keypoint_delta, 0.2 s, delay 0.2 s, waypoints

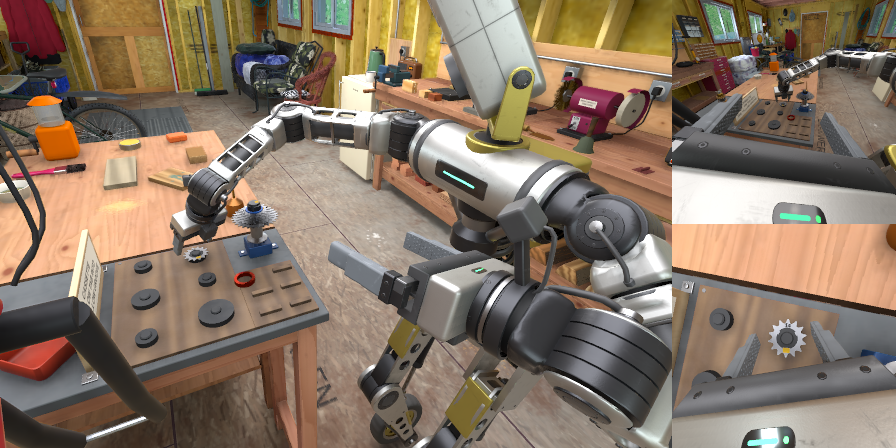R -331 504 745, -39 86 32, 64 0 77, 71. L 54 225 328, -65 7 76, 74 27 61, 110. Base. Camera 549, 1 51 86, 100 -2 0

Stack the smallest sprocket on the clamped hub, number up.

R500519502499500499499501499 L499500500 B499500500
